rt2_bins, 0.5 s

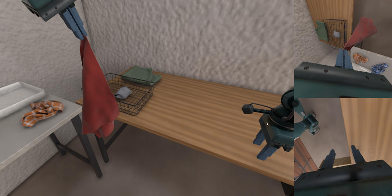R 379 -381 926, 1 -1 -100, 91 -41 1, 51. L 477 170 1266, 56 -1 -83, -67 59 -45, 2. Base. Head 0 34. Camera 117 0 1313, 83 0 -56, 0 -100 0

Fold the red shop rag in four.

0 128 128 128 128 128 128 137 128 128 128 128 128 128 250 233 71 87 128 128
